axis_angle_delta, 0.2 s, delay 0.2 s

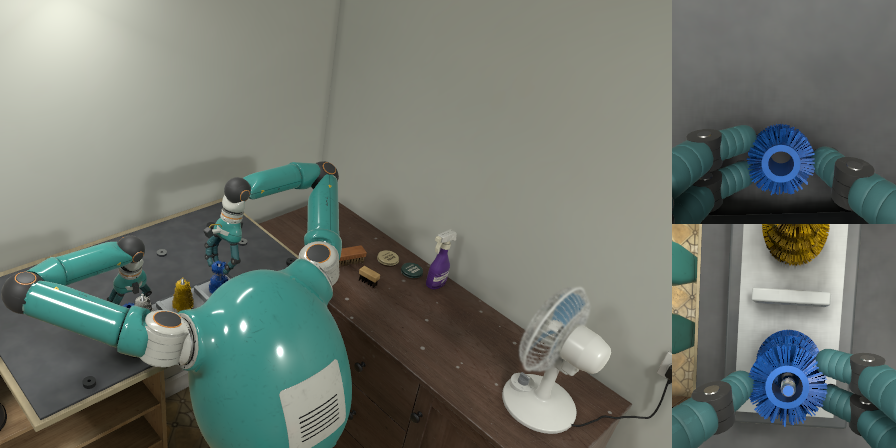R 315 -88 146, -3 24 -97, 99 10 0, 35, tips 0 -26 145, 12 26 147, -12 27 146. L 423 142 28, 18 -2 -98, -8 -100 0, 32, tips 0 25 145, 12 -24 146, -12 -24 146. Base. Camera -915 769 1323, 57 -61 -56, -67 -73 11

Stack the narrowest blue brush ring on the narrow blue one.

right position: 0.0 0.0 -3.0; rotation: 0.70 -0.69 0.18 0.1; gripper: 2.0; thumb: 0.0 1.3 -0.4; index: 0.0 -0.9 -0.2; middle: 0.0 -0.9 -0.2
left position: 0.0 0.0 0.0; gripper: 1.5; thumb: 0.0 -0.7 -0.2; index: 0.0 0.6 -0.1; middle: 0.0 0.5 -0.1
base: 0.0 0.0 0.0
